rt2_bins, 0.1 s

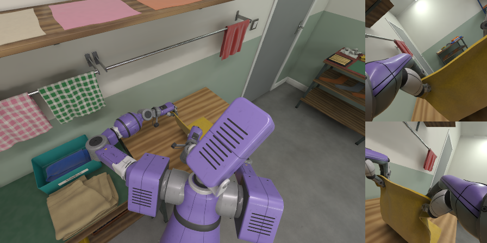R 458 96 227, 62 17 -77, 77 -29 56, 0, tips 17 48 121, 22 57 126, 4 54 124, -12 49 122. L 577 225 228, 43 -37 -83, -63 54 -56, 0, tips 15 -42 124, 22 -51 126, 3 -49 126, -13 -47 122. Base. Camera -181 26 1052, 64 13 -75, 22 -98 2

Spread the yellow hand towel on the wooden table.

0 127 129 126 128 128 128 255 128 128 128 128 128 128 128 128 128 128 128 128 127 129 126 128 128 128 255 128 128 128 128 128 128 128 128 128 128 128 128 128 128 128
